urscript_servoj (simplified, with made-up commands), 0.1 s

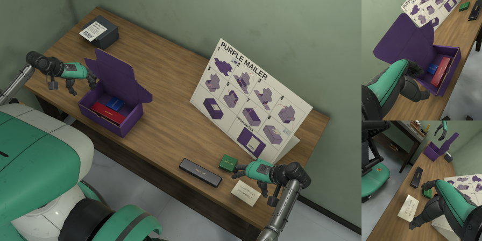R joints 40 48 -37 64 98 -83 -89, 480 -318 895, -1 6 -100, 5 100 6, 96, tips 15 -13 123, 24 105 124, 6 106 126, -10 40 66, -22 39 60. L joints 0 47 10 103 67 -71 -30, 447 373 953, 0 -1 -100, -85 53 -1, 50, tips 15 -14 124, 21 -80 125, 4 -80 125, -13 -80 122, -27 -82 109. Torso joints 359. Base. Camera -85 -418 2103, 45 30 -84, 55 -83 0
right: servoj([0.6960, 0.8306, -0.6479, 1.1227, 1.7079, -1.4438, -1.5576])
right: rq_move(0)
right: set_thumb([0.015, -0.013, 0.123])
right: set_index([0.024, 0.105, 0.124])
right: set_middle([0.006, 0.106, 0.126])
right: set_ring([-0.010, 0.040, 0.066])
right: set_little([-0.022, 0.039, 0.060])
left: servoj([0.0014, 0.8179, 0.1675, 1.7939, 1.1620, -1.2432, -0.5169])
left: rq_move(121)
left: set_thumb([0.015, -0.014, 0.124])
left: set_index([0.021, -0.080, 0.125])
left: set_middle([0.004, -0.080, 0.125])
left: set_ring([-0.013, -0.080, 0.122])
left: set_little([-0.027, -0.082, 0.109])
set_torso([0.359])
set_base([0.000, 0.000, 0.0000])

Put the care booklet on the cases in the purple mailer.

right: servoj([0.6910, 0.7590, -0.6846, 1.0291, 1.6339, -1.3792, -1.6118])
right: rq_move(1)
right: set_middle([0.006, 0.106, 0.125])
right: set_little([-0.021, 0.039, 0.059])
left: servoj([0.0004, 0.8179, 0.1684, 1.7949, 1.1622, -1.2433, -0.5167])
left: set_thumb([0.015, -0.015, 0.124])
left: set_ring([-0.013, -0.081, 0.122])
set_base([0.000, 0.000, -0.0001])
